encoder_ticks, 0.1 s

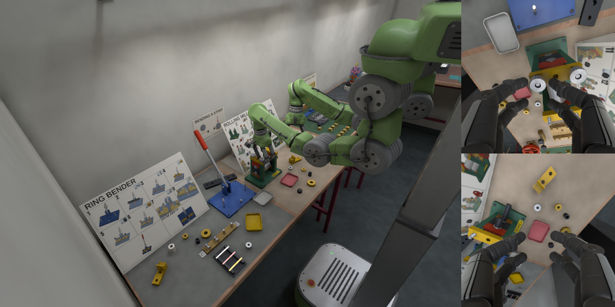R joints -19 -12 58 70 82 -161 -115, 443 -36 201, -8 13 -99, -87 -50 0, 36, tips 18 -26 146, 18 26 147, -18 26 147, -18 -26 146. L joints -5 -12 66 51 139 135 -58, 497 123 165, -4 -16 -99, 96 -27 1, 30, tips 19 23 147, 18 -23 147, -18 -23 147, -18 23 147. Torso joints 839. Base. Camera -63 849 841, 61 -55 -58, -71 -71 -7
1837,1912,2707,2844,2978,212,738,36,18,-26,146,18,26,147,-18,26,147,-18,-26,146,1993,1908,2800,2629,3634,3579,1383,30,19,23,147,18,-23,147,-18,-23,147,-18,23,147,839,0,0,2048

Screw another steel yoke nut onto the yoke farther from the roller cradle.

1837,1912,2707,2844,2978,212,738,36,18,-26,146,18,26,146,-18,25,147,-18,-26,146,2001,1902,2736,2733,3650,3553,1719,30,19,23,147,18,-23,147,-18,-22,147,-18,23,147,839,0,0,2048
